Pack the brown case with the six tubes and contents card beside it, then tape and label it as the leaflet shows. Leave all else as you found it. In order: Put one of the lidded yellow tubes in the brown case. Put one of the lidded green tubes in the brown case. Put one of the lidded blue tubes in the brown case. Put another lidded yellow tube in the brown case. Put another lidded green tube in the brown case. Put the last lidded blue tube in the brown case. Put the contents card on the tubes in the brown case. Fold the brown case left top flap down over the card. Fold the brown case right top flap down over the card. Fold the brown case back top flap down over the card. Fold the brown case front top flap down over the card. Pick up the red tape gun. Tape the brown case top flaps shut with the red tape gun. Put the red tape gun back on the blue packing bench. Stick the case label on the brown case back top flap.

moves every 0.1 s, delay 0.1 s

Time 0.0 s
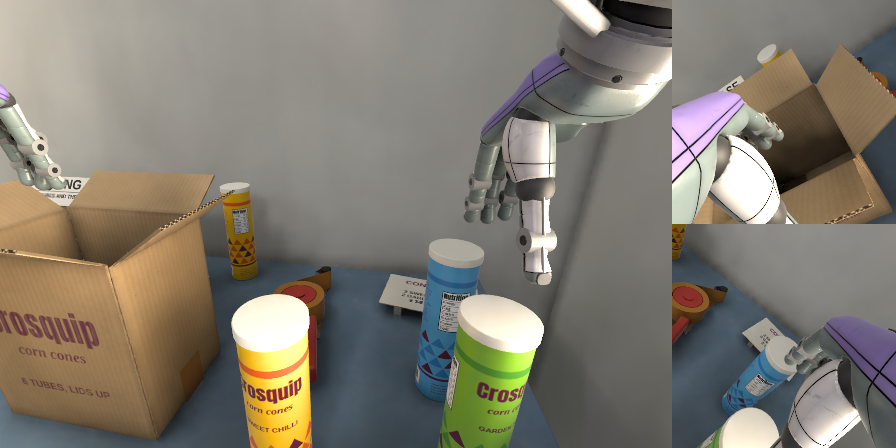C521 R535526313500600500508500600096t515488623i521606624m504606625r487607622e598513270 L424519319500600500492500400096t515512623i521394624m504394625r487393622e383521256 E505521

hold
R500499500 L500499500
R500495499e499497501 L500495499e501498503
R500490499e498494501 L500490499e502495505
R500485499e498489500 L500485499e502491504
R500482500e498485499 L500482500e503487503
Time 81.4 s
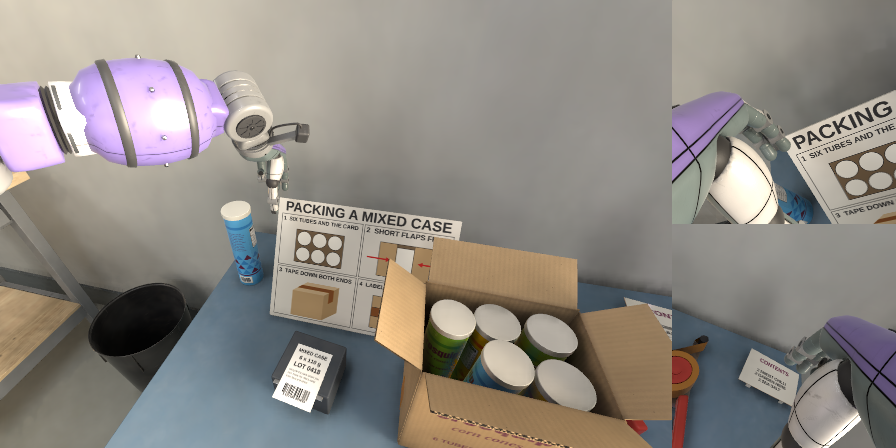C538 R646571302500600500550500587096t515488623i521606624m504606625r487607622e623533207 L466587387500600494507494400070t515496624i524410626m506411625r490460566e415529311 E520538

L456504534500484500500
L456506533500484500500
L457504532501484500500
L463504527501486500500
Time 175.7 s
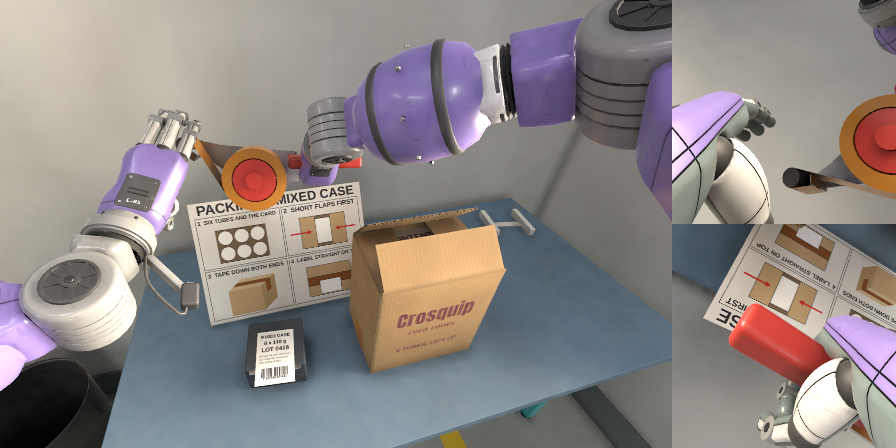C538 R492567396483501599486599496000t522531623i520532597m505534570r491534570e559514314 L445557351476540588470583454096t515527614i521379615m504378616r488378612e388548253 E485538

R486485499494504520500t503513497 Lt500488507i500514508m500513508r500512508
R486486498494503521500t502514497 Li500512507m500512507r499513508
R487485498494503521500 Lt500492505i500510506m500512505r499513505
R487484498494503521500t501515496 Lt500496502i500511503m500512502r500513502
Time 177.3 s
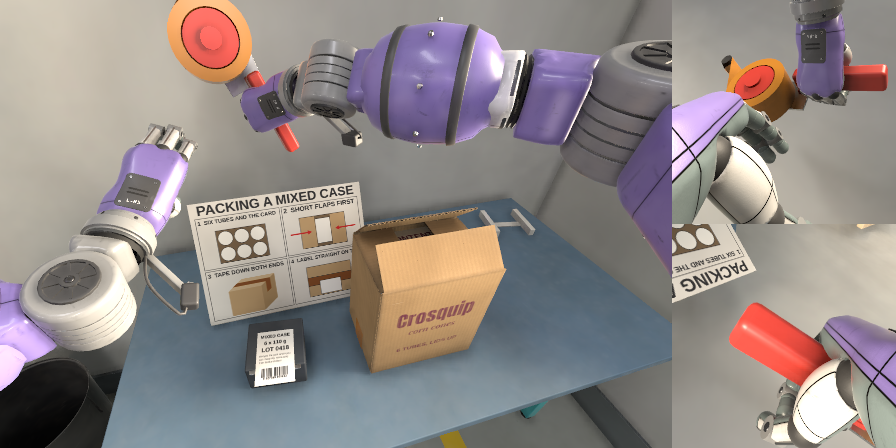C538 R473545394494518598404527489000t522531623i520532598m505534570r491534570e564526316 L445557351476540588470583454052t516483624i521417626m504416625r487411621e388548253 E485538

R499488501495503520500 Lt499512500
R500488501495503520500
R501489502493503519500
R503490502492503518500t503515496
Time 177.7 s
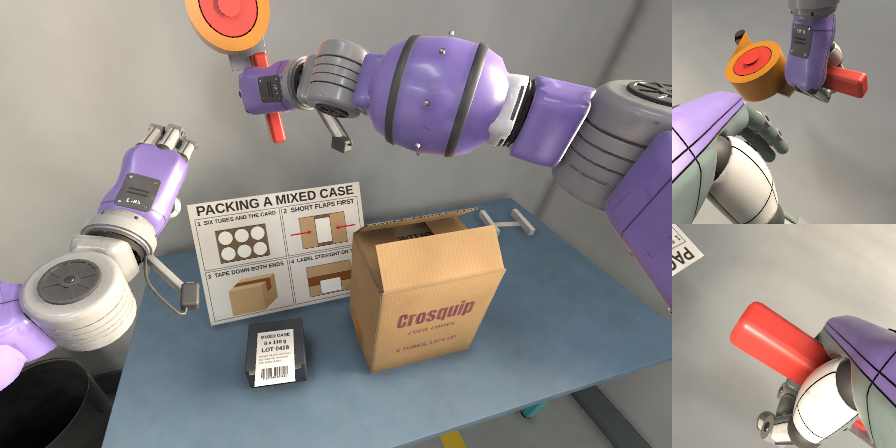C538 R473540395493525597400499493000t522531623i520532598m506534570r491534570e565533316 L445557351476540588470583454068t515495624i521412626m504411625r487411621e388548253 E485538

R505489503491503517500t502516496r500501497
R506490502490502517500 L502500500499500500500
R507490503489502517500t501516496r500502497 L511501501496500497500
R509491504489503517500 L522502502491500494500
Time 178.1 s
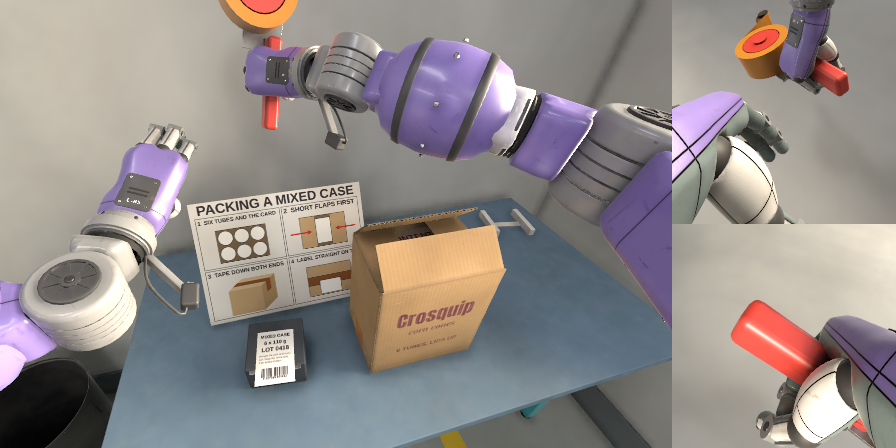C538 R475537396489536593404474498000t523531623i520532598m506534570r491534570e567536315 L446557352477543587471583452068t515495624i521412626m504411625r487411621e389548254 E485538

R511491504489503517500r500502497 L532504503487501492500e515494524
R512492504489503517500 L539506504485501490500e520492529
R514492505490502516500 L541506504484501490500e523493530
R514493505490502516500 L540506504484501490500e524494529
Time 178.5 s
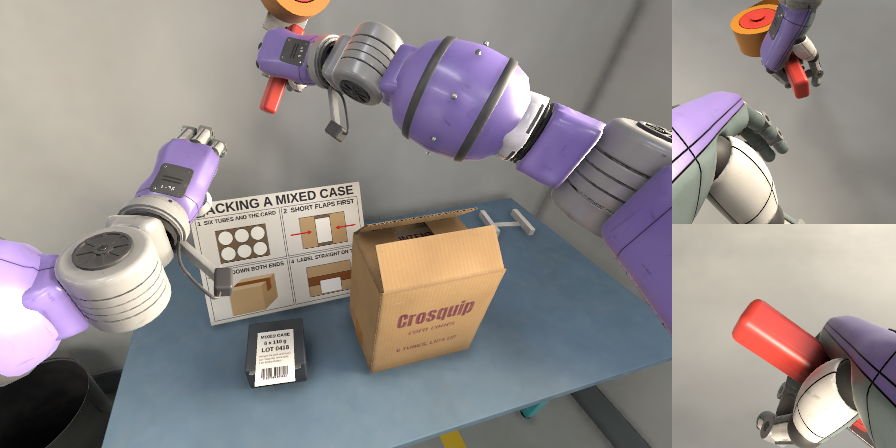C538 R480534398482546587413452508000t523531623i520532598m506534570r491535569e570540315 L461561353484562577481575436068t515495624i521411626m504411625r487411621e396546265 E485538

R516493505490502516500 L539506504484501489500e525494527
R517494505489503516500t503516496 L539506504484501489500e526495525
R519492506490503516500t502516496m500501498 L540506504484501489500e528495524
R519495506490502515500t501516496m500502498 L540507504484501490500
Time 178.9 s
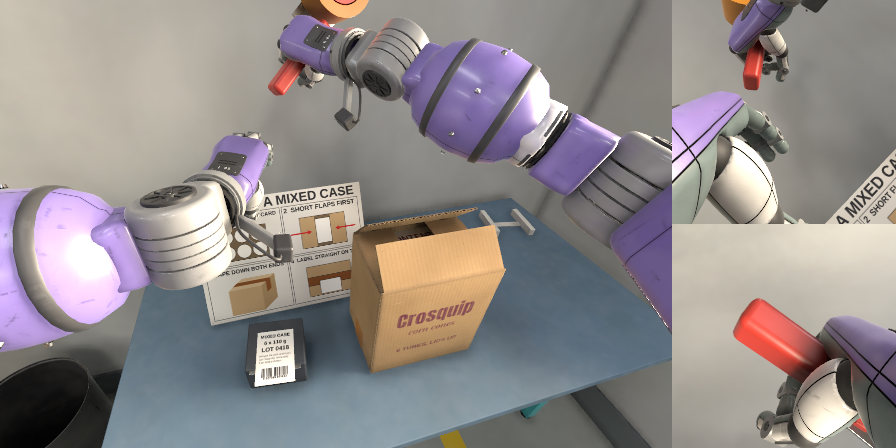C538 R486532400473554580427434520000t523531624i520532598m506535570r491535569e573543313 L478564354496580560491560421068t515495624i521411626m504411625r487411621e407544276 E485538

R520494506490502515500m500502497 L539507505484501490500
R519494505490503515500 L539506505484501489500
R518494505490503515500r500502497 L539507505484501489500e531499517
R519494505490503515500 L539507505484501489500e531498516
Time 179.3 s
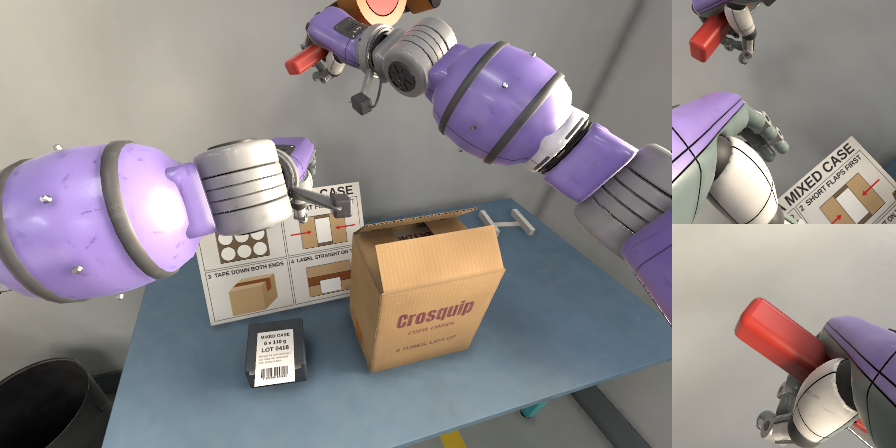C538 R494531403463558572445423533000t523532624i520533598m506535569r491535569e576545312 L495568355510591540497540409068t515495624i521411626m504411625r487411621e420543284 E485538

R520495505490503515500 L539507505484501489500e532499514
R519497505490502515500 L539509505484500489500
R519496505490502515500 L539508505484501489500
R520498504490503515500 L538512505485501490500
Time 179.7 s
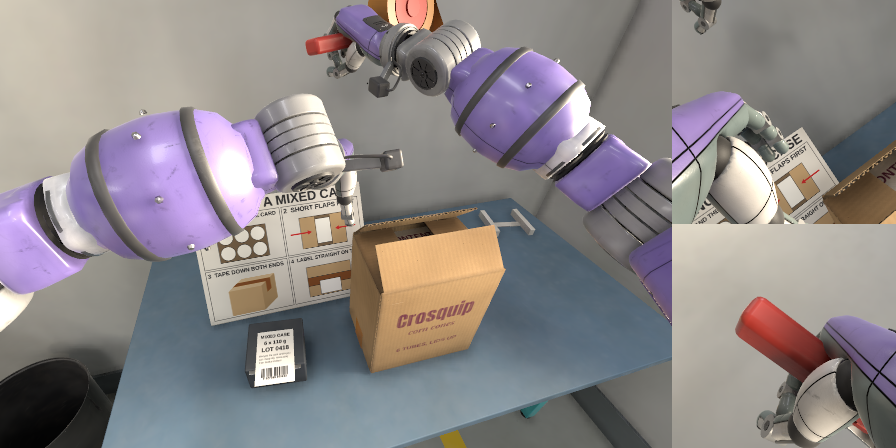C538 R500529405452558566463419545000t523532624i520533598m506535569r491535569e579548310 L510571357523595520501521402068t515495624i521411626m504411625r487411621e434544289 E485538

R519498503490503515500 L536518506490500493500
R519498503490503514500 L534526506495500496500e531504505
R519498503490503514500 L526531505e521498504
R520499502491503514500e509504495 L516532504e513496502
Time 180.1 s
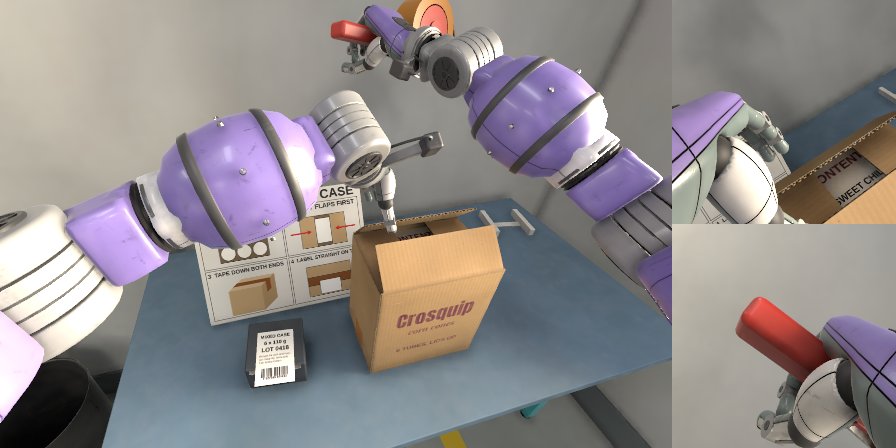C538 R508529406441556559484421559000t523532624i520533598m506535569r491535569e581551308 L525580359532595507501507400068t515495624i521411626m504411625r487411621e446545292 E485538

R524501502492503514500 L507532502e506504500
R529500501493504514500 L502529501e503510499
R534503501493506514500 L499530500
R537504500494507514500 L499528499
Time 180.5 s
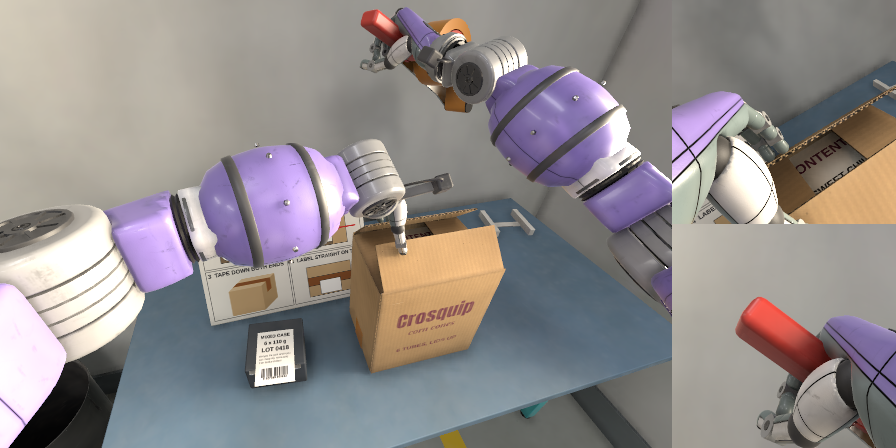C538 R519529407432548556505428569000t523532624i520533598m506535569r491535569e586555305 L528592360532594508501508400069t515495624i521411626m504410625r487411621e448548291 E485538

R539507499494507515500 L499527499m500502500
R539509497494506516500 L499525500e503518496
R538510497494506516500 L500518500
R538510497493506516500 L500512500
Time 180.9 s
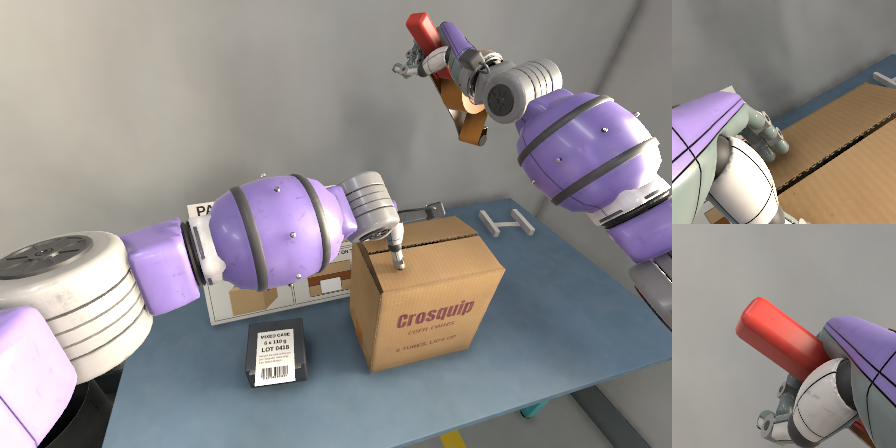C538 R535532406427536558529439574000t523532624i520533598m506535569r491535569e592563298 L528600360532594508501508400067t516494624i521411626m504412625r488412621e449554291 E485538

R538511497493506515500 Lt498501500
R538511497493506515500 Lm500499500
R539511497493507516500
R539511497493507516500 Lt498502500r498498501
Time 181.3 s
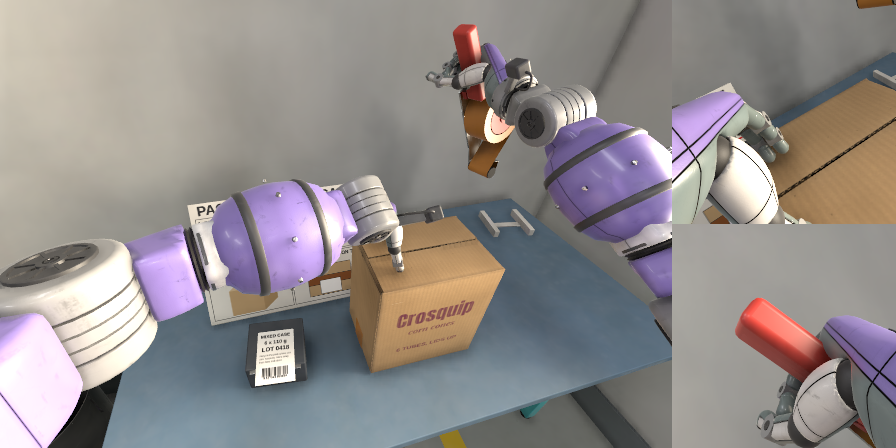C538 R551536405425524562549456576000t523532624i520533598m506535569r491535569e595569292 L528600360532594508501508400067t516494624i521411626m504412625r488412621e449554291 E485538

R538511497493506515500
R538511497493506516500
R537510497493507516500 Lt498502501
R537511497493507516500e504509489 Lt498503501r499497501
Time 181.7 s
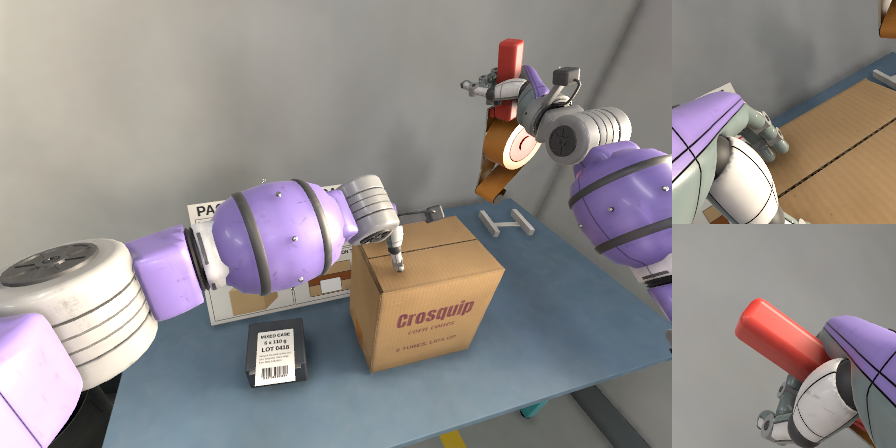C538 R566540403426511567564478574000t523532624i520533598m506535569r491535569e597575286 L528600360532594508501508400068t515494624i521411626m504411625r488412621e449554291 E485538

R538511497493507516500e506506489
R539511496492506516500e505505490
R539510496492506516500e503504492 Lt499498500i500501500m500501500r500498500
R537510497493506516500e503503493 Lt500490499i500505500m500504500r500499500
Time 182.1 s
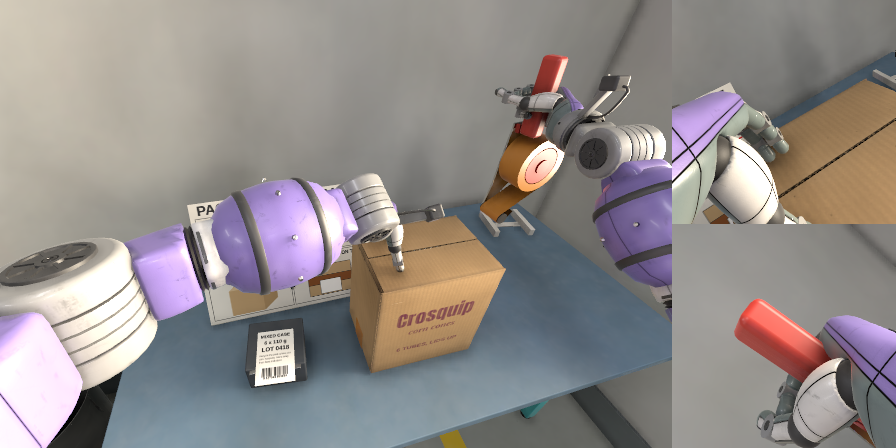C538 R585545401432500573573506568000t523532624i520533598m506536569r491536569e599577282 L528600360532594508501508400067t515493625i521411626m504411625r488412622e449553291 E485538

R536511498493507516500e503502494 Lt501481498i500510500m500506500
R537511497492507516500e503501496 Lt501479498i500511500m500506500
R538510497492507517500e503500497 Lt500486499i500505500m500502500
R538511497492506517500 Lt498498500i500498500m500498500
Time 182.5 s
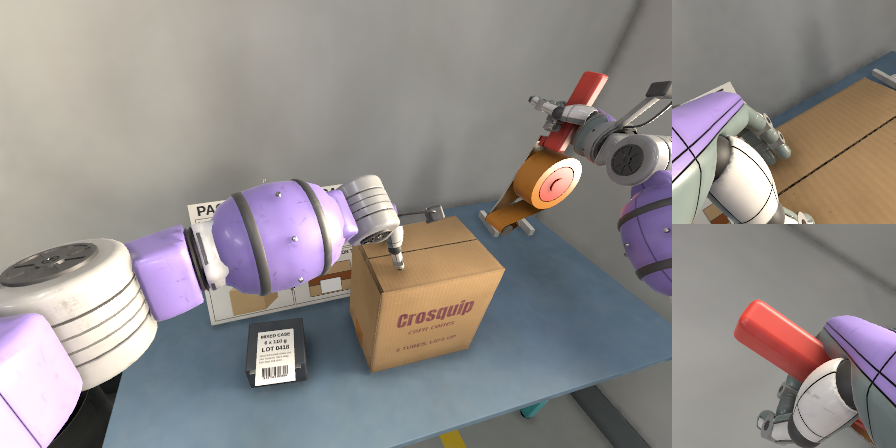C538 R598549400439492579575527560000t523532624i520533598m506536569r491536569e600578280 L528601360532595508501508400045t518480624i521422626m504417625r488411621e449554291 E485538

R537510497492506516500 Lt498508501i500495500m500497500
R536510497492506516500 Lt498510501i500494500m500497500
R531508498493506514500 Lt498511501m500498500
R524507498495505511500t503515496 Lt498512501i500496500m500498500
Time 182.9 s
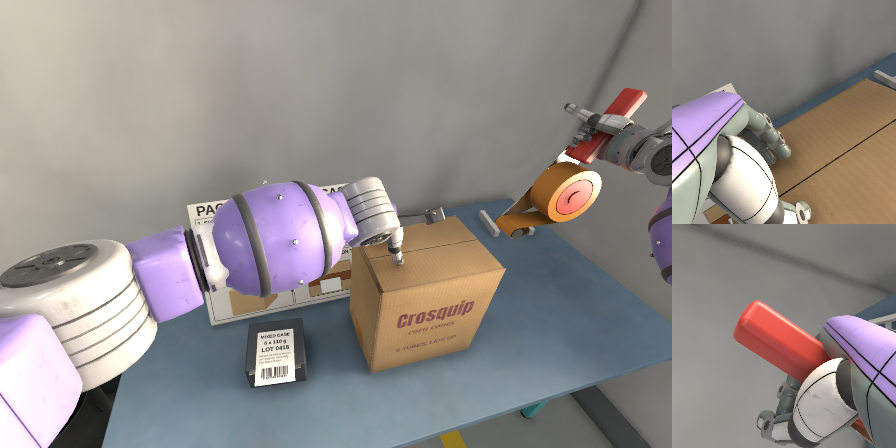C538 R614553398449487585570551550000t523532624i520533598m505536569r491536569e601577279 L528601360532594509502509400049t518479624i521417626m504414625r488413621e449554290 E485538

R514503499497503506500t502516496r500502497 Lt498512501
R505502500497501503500 Lt497513501
Rt501516496 Li500499500
R500500501498500501500r500502497
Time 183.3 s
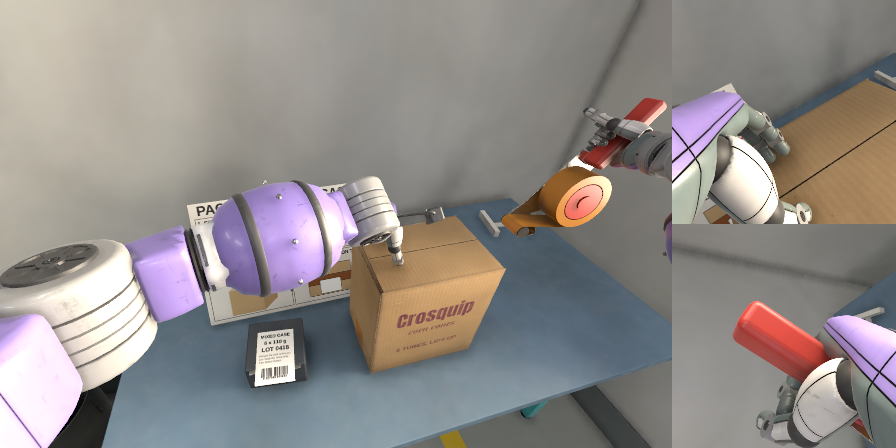C538 R619554398453486587567558546000t523532624i520533598m505536569r491536569e601576279 L528600360532594509502509400052t518480624i521414626m504413625r488414622e449554290 E485538

R500499501 Lt497513500m500499500
hold
hold
Li500499500
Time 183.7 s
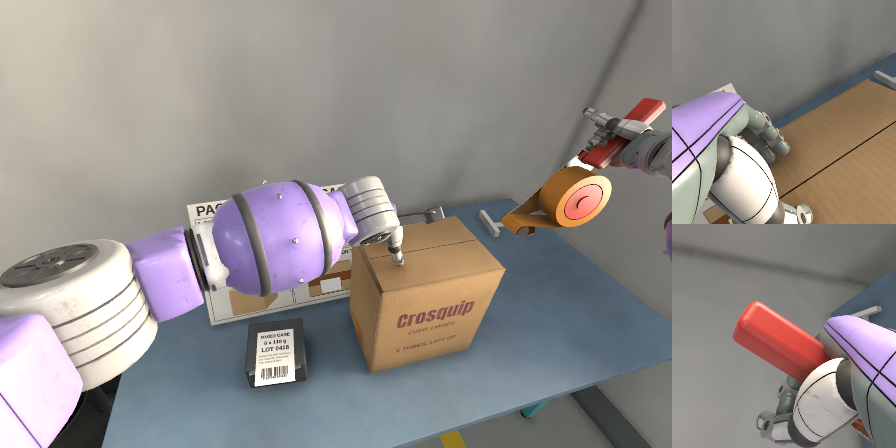C538 R619554398453486587567558546000t523532624i520533598m505536569r491537569e601576279 L528600360532594509502509400055t518483624i521413626m504412625r488413622e449554290 E485538

R499506501499499501500
R498516500500498502500
R496530500502497503500
R494540500504497504500 Lt497511501
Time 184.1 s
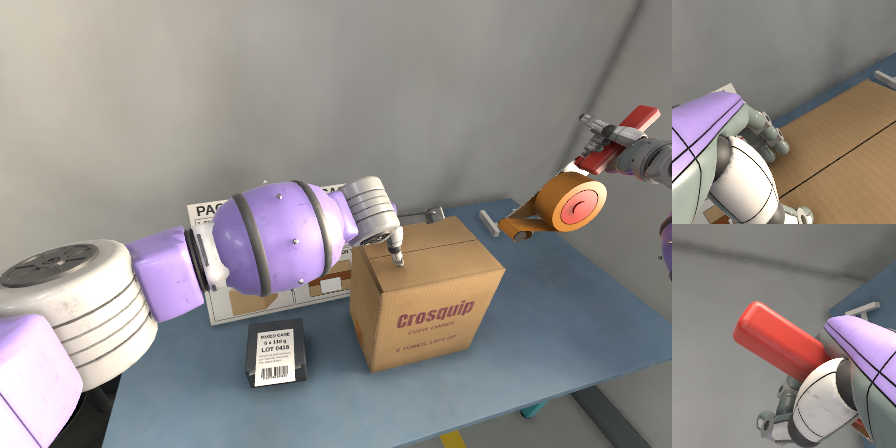C538 R617562398451482585564559549000t523532624i520533598m505536569r491537569e600579278 L528600360532594509502509400056t518483624i521412626m504412625r488413621e449554290 E485538

R493545500504497505500
R493543500504496505500
R492532500503497505500
R490519499501499507500
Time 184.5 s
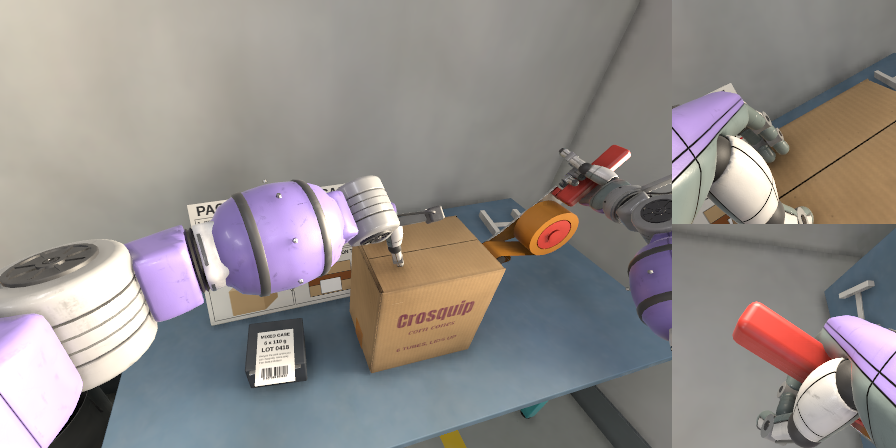C538 R615577397448474582558560555000t523532624i520533598m505536569r491537569e594586276 L528600360532594508502508400056t517483624i521412626m504412625r488413622e449554290 E485538

R489508498498499508500
R487502497497499509500e500504493
R489500498497500507500e501503494
R494500499498500504500e501501496
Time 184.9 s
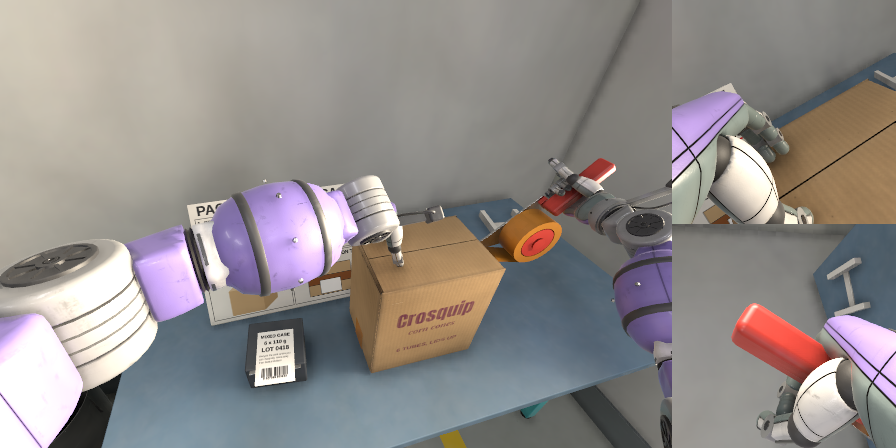C538 R610579396451470582552566555000t523532624i520533598m505536569r490537569e593589274 L528600360532594508502508400056t517483624i521412626m504412625r488413622e449554290 E485538

Rt505516496i500493492e500500499
Rt506516496i500494492
Rt506516496
R498497501498500504500
R498491499497500505500i500494492
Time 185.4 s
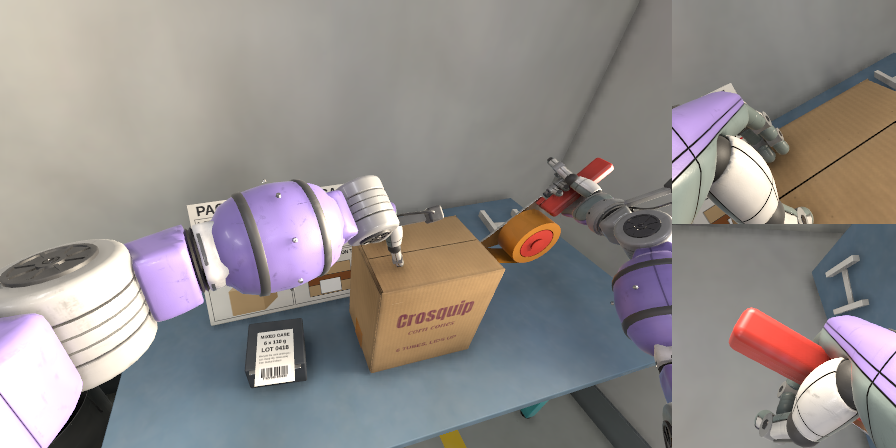C538 R610579396450470582552566555000t525532624i520533598m505536569r490538569e593589274 L528600360532594508502508400056t517483624i521412626m504412625r488413622e449554290 E485538

R497484498
R496479498498500503500
R494477500499500501500
R493477500499500500500
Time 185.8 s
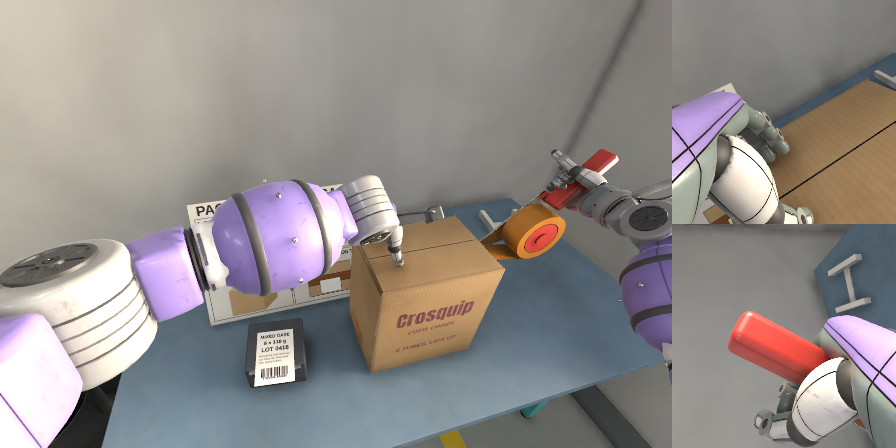C538 R609572395450471582552566555000t525532624i520533597m505536569r490538569e595587273 L528600360532594508502508400056t517483624i521412626m504412625r488414622e449554290 E485538

R492476500499501500500
R493476499499501501500
R491477499500500499500
R488479499500500496500
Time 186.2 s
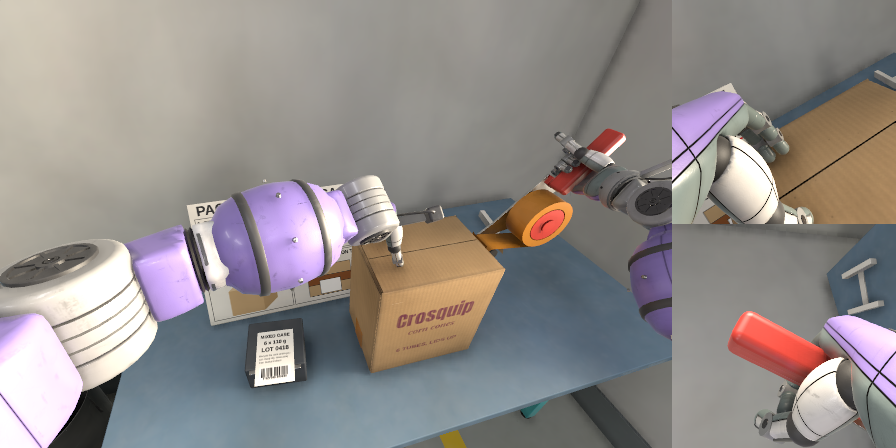C538 R606562394448473581555562556000t525532624i520533597m505536569r490538569e597586274 L528600360532594508502508400056t517483624i521412626m504412625r488414622e449554290 E485538

R485481499501501494500
R483482498502501491500
R482484497502501489500t501515496
R483484497503500488500t499516496
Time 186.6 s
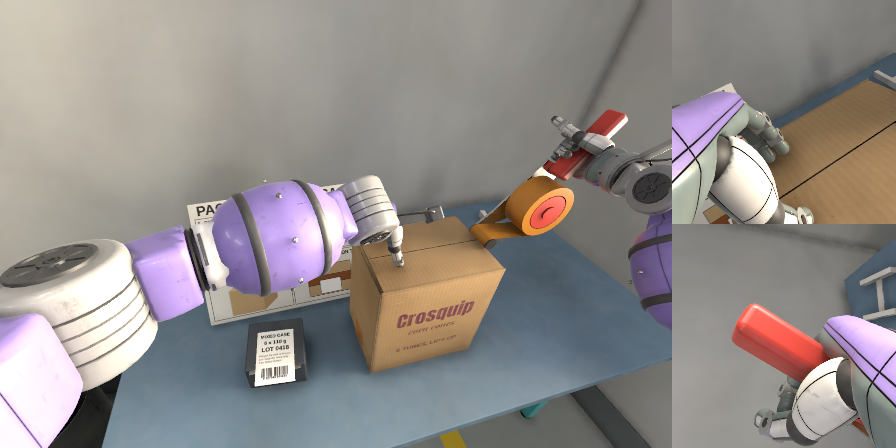C538 R599554393445478581565550558000t525533624i521534597m506536569r490537569e597586274 L528600360532594508502508400056t518483624i521412626m504412625r488413622e449554290 E485538

R482485497503500488500t497516496i500494492
R481487497503500488500t497516496
R480489496502500488500
R479491495502500488500t501515496i500494492
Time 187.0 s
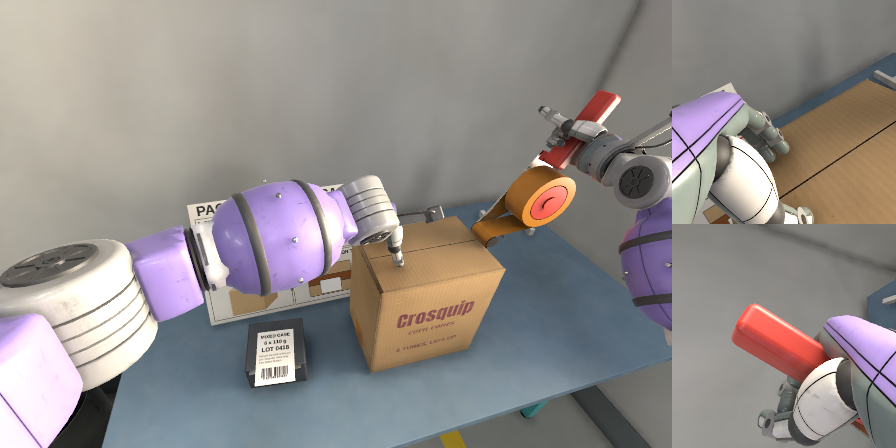C538 R591549391442484580572535560000t521534624i520535597m506536569r490537569e596587274 L528600360532594508502508400056t518483624i521412626m504412625r488413622e449554290 E485538

R478491495503500487500
R479491495503500487500e500501498
R479491495503499488500
R479492495502499488500
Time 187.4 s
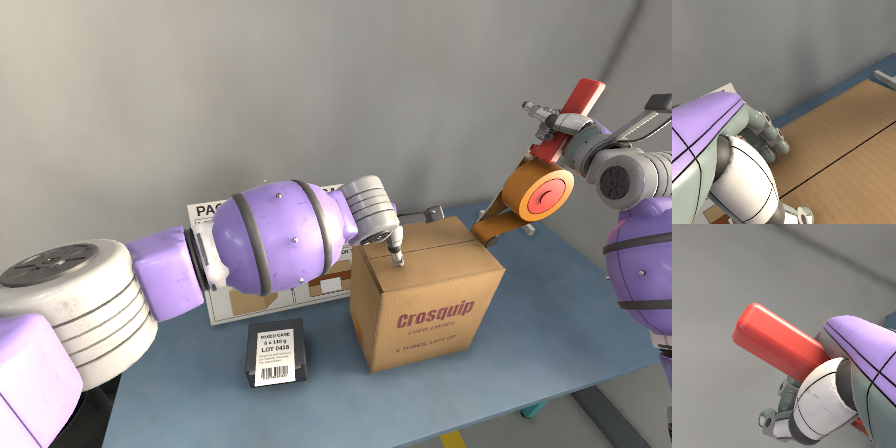C538 R583546389440490579577521561000t522534624i520535596m506536569r491537569e595588273 L528600360532594508502508400056t518483624i521412626m504412625r488413622e449554290 E485538

R479492495502500488500
R479492495502500488500
R478495495503500488500
R478498495503500488500
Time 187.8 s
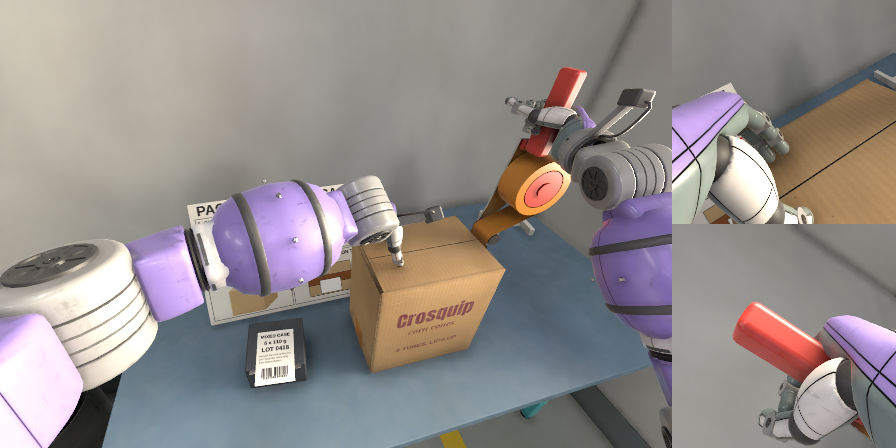C538 R573543387439498579579503561000t522534624i520535596m506536569r491537569e593589274 L528601360532594508502508400056t518483624i521412626m504412625r488413622e449554290 E485538

R477500495502500489500
R477500495502499490500
R477501495502499489500
R478501495502500489500t504514496
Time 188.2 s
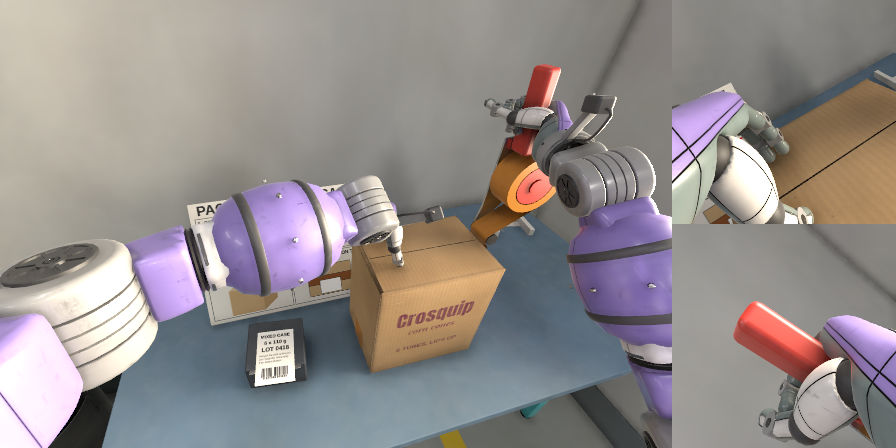C538 R564544384438504579578489562000t522534624i520535596m506536569r491537569e589592274 L528601360532594508502508400056t518483624i521412626m504412625r488413622e449554290 E485538

R478501495502500490500t503515496i500494492e495503500
R478500495502500490500e496503501
R481502496501500492500i500495492e496503500
R485504497e494504500
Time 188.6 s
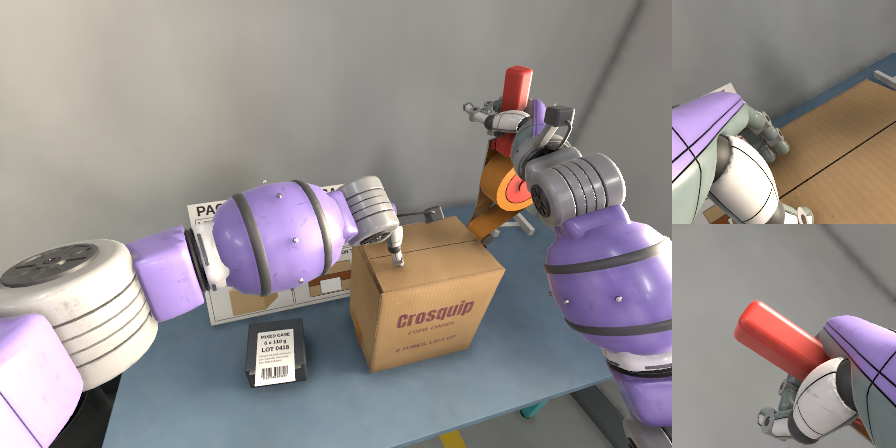C538 R555545382440509579576478561000t523535624i521536595m506536569r491537569e586594274 L528600360532594508502508400056t518483624i521412626m504412625r488413622e449554290 E485538

R490504498e494504499
R490506498e494505498
R492505498e496504498
Re499502499
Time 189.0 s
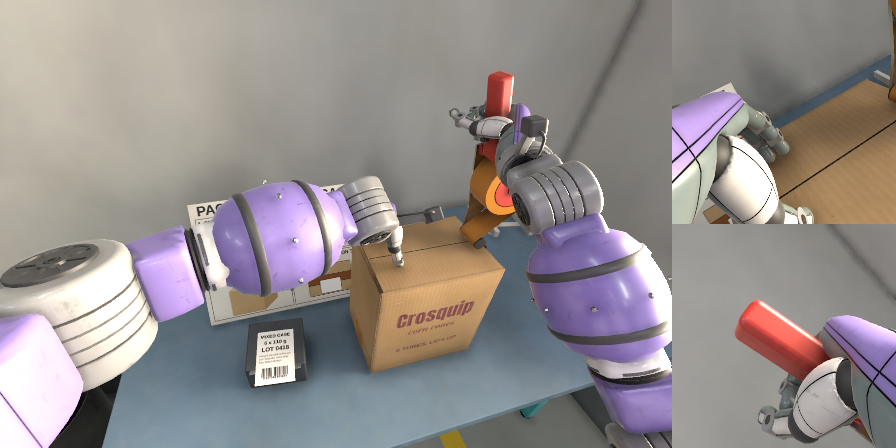C538 R551547381439509579576477561000t523536624i521537595m506536569r491537569e583596274 L528601360532594508502508400056t518483624i521412626m504412625r488413622e449554290 E485538

hold
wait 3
R500501501
R501501502
hold
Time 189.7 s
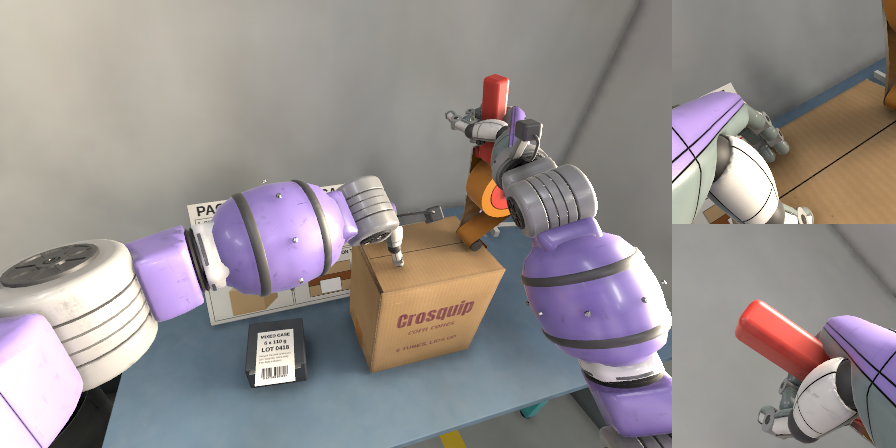C538 R551547381439509579576477561000t523536624i521537595m506536569r491537569e583596274 L528601360532594508502508400056t518483624i521412626m504412625r488413622e449554290 E485538

hold
hold
R500503501
R500504501
R500505501
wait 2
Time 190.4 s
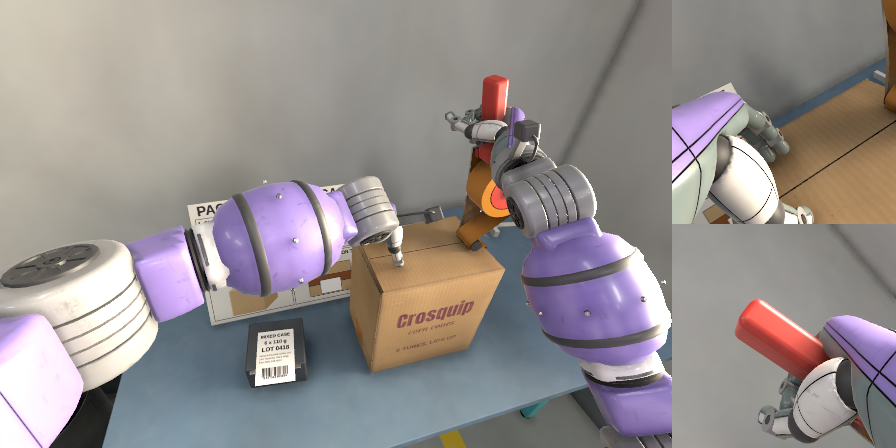C538 R551547381440510579576477561000t524536624i521537594m506536569r491537569e583596274 L528601361532594508502508400055t518483624i521412626m504412625r488413622e449554291 E485538

hold
R504497504
R507491506
R511491508
R513497509e509493502
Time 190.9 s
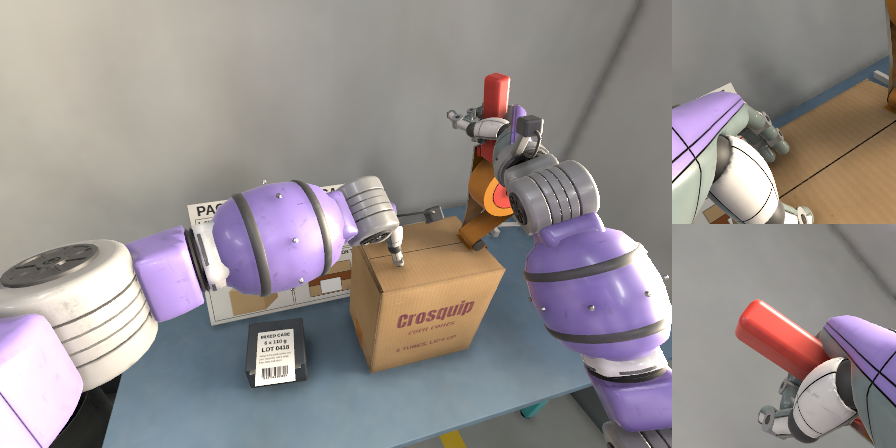C538 R553545383440510579576477561000t524536624i521537594m506536569r491537569e584594276 L528601360532594508502508400056t518483624i521412626m504412625r488413622e449554290 E485538

R510507507e507497497
R504511503e503502495
R500508501e500503496
Re500501498
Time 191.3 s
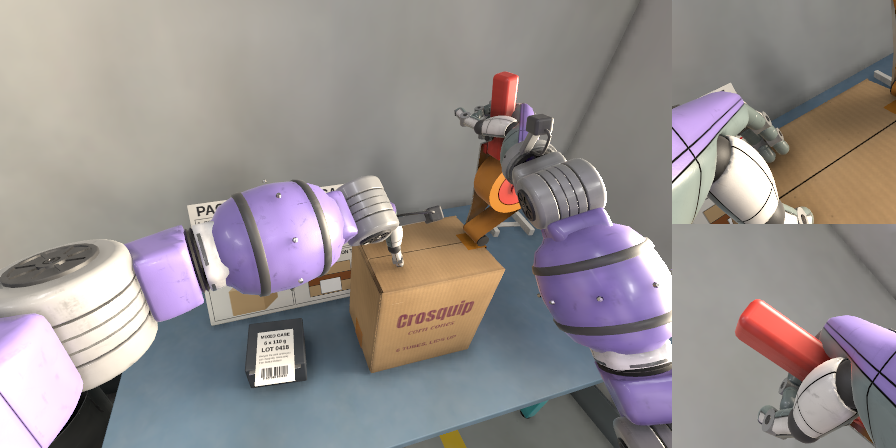C538 R556547384439509579576477561000t524536624i521536594m506536569r491537569e586594275 L528600360532594508502508400056t518483624i521412626m504412625r488413622e449554291 E485538

hold
hold
R491505497500498498500 L495497498
R481506493501497497500 L490484496
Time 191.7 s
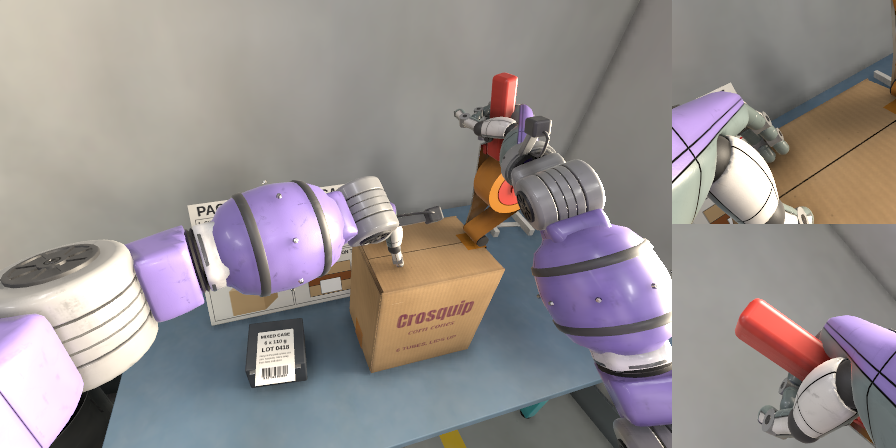C538 R554547384439510579575476562000t524536624i521536594m506536569r491537569e586594275 L527600360532595508502508400060t517488625i521412626m504412625r488412622e448554291 E485538

R475506491502496497500 L481467496500500501500
R472505490502496497500e492507495 L474457494500500503500t500503500i500499500
R472505489501496497500t502514496e493507496 L468455493499500504500
R471505488501496497500t501515496e492507496 L464454492499501505500e470469497
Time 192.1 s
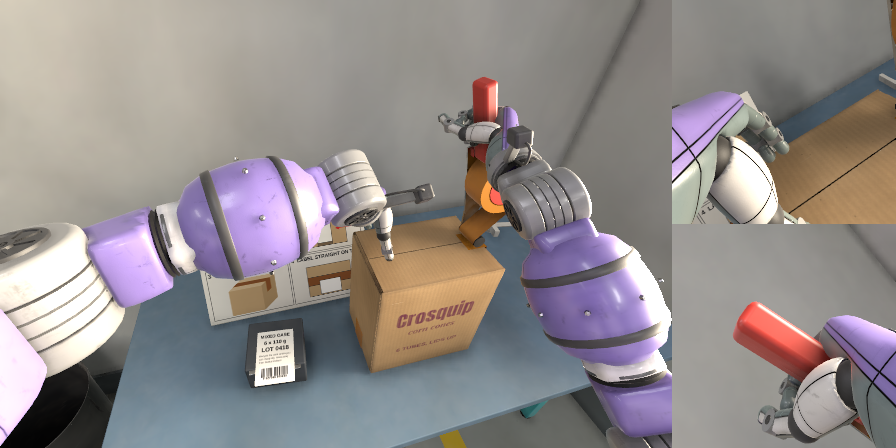C538 R545548380436511576571470564000t524536624i521536594m506536569r491537569e583596273 L519587358529595508502508400067t515494625i521412626m504412625r488411622e438545290 E485538

R472505489502495497500e492507496 L463456492498501505500e471470495
R471504489502495497500e491507496 L463453492499501505500e473469493
R471505490501496497500t501516495e488508498 L463456492498500506500e476472492
R471505490501497497500t502516495e486508499 L463455493498500506500e478472491
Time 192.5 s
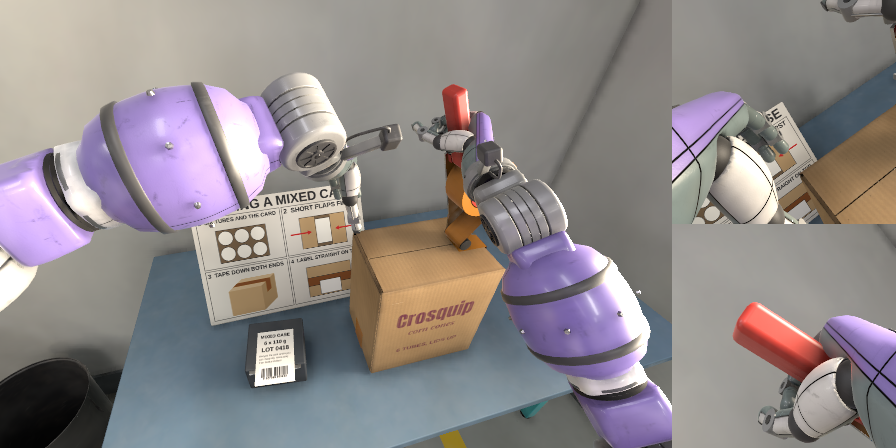C538 R532549375432514572564464568000t523536624i521537594m506536569r491537569e580598272 L502567354522597506500506400068t515495625i521412626m504412625r488411622e427534288 E485538

R471505492501498497500e483509499 L463456492498500506500e479473490
R470505492501499497500e480509500 L463456492499501505500e480473488
R470505493501500497500e478509499 L463458490499501505500
R471506493501500497500e478509499 L462460489498500504500
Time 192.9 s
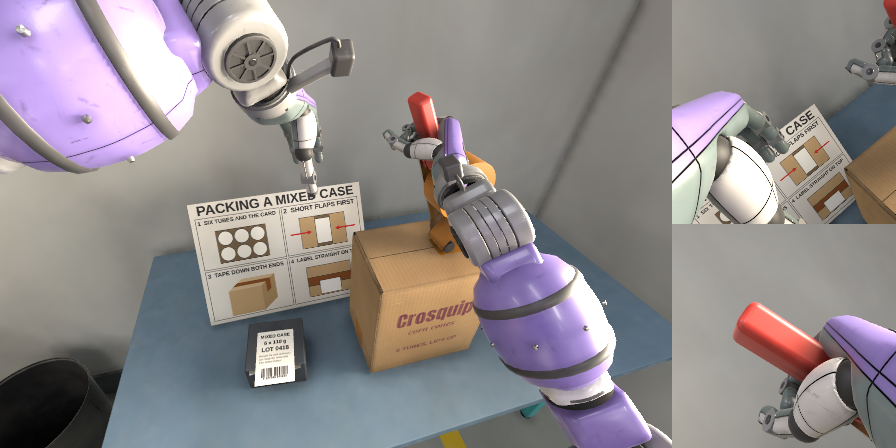C538 R521551371432516571561459568000t523536624i521537594m506536569r491537569e572601273 L488550351515599505499505400068t515495625i521412626m504412625r488411622e418523283 E485538

R471505493500500498500e477508499 L462461488498500504500
R471504493500500499500e475508499 L463464489498500504500
R470502493t504515495e474507499 L471471490
R471502493e473507498 L480481493499500502500
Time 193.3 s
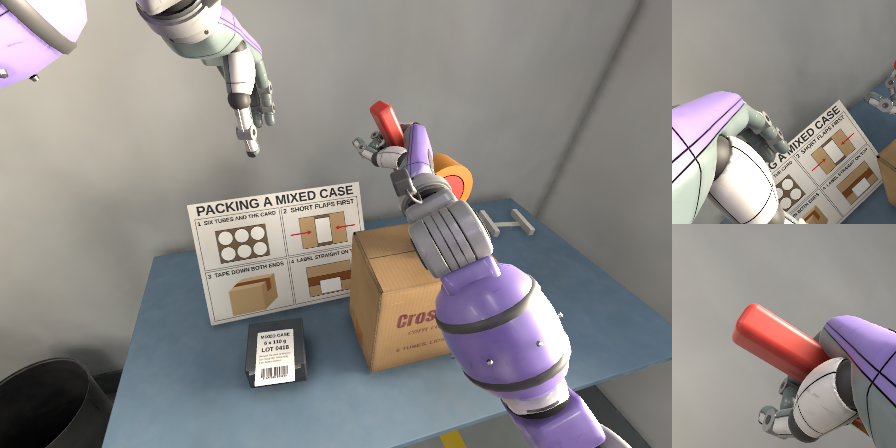C538 R508552368433518572559455567000t524536624i521537594m506536569r491537569e563604273 L472534345510599503499503400068t515495625i521412626m504412625r488411622e411515277 E485538

R471501493t504515495e473506498 L490490497
R471501493t504515496e478503500
R471501493t504515496e485500504
R471501493e488498506
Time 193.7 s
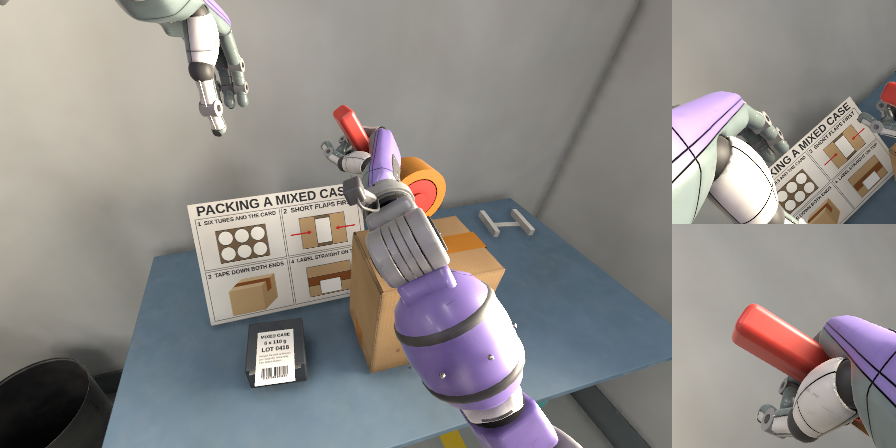C538 R496552365433518572559455567000t525536624i521537594m506536569r491537569e554605274 L469531344509600502499503400068t515495625i521412626m504412625r488411622e410514275 E485538

R471502493e489498507
R471501493499500501500e490497508
R474503494500500498500e495495510
R477504495501500496500e500494511 L500500500
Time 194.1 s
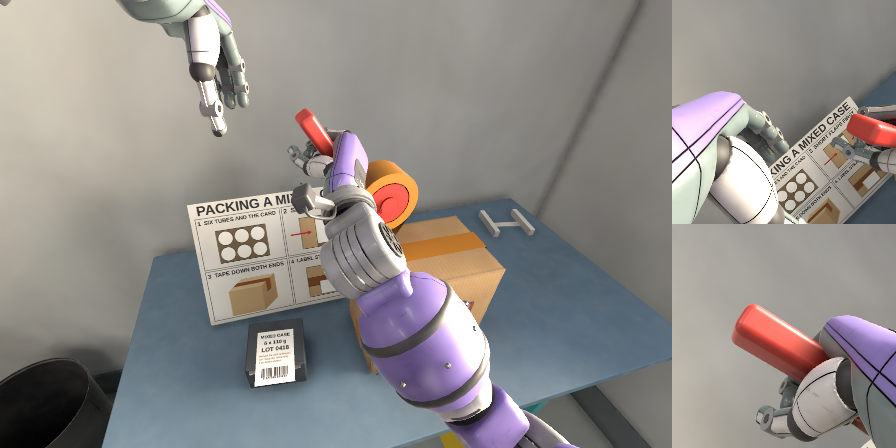C538 R486552362433519572559455567000t525535624i521537594m506536569r491537569e550603278 L469531344509600502499503400068t515495625i521412626m504412625r488411622e410514275 E485538

R480506495502500494500e503494512
R481507495502500492500e500495509
R479508493503500489500t500516496e496497505
R477511492503499487500t498516496r500503497e494499502
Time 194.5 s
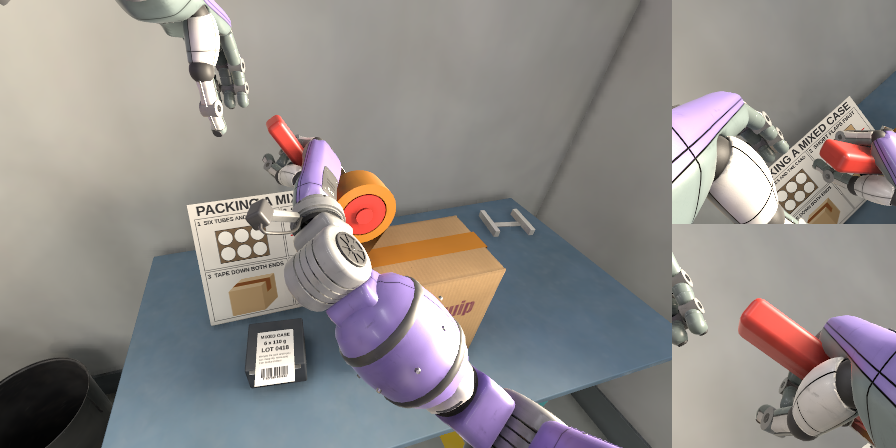C538 R477556360435523572554447565000t525536624i521537594m506536569r491536569e550601281 L469531344509600502499502400068t515495625i521412626m504412625r488411622e410514275 E485538

R476514492503499485500t497516495e495497504
R476515492504500485500t498517495e499493511
R477516493504500485500t500517495e499493511
R478519494503500485500t502516495e496496506
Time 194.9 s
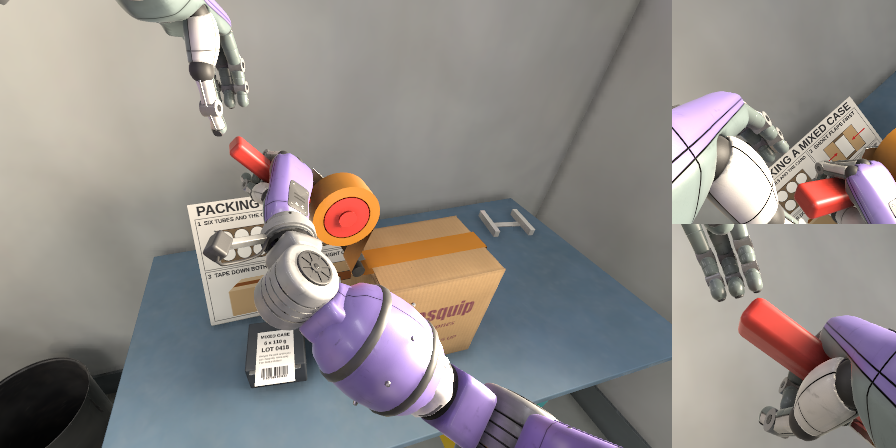C538 R467562356440531574543435562000t522536624i521537594m506536569r491537569e548600284 L469531344509600502499503400068t515495625i521412626m504412625r488411622e410514275 E485538

R479520494502499486500e493498502
R481521494502500486500e494499500
R481524494503500486500e493500500
R482523495503500486500e493500500
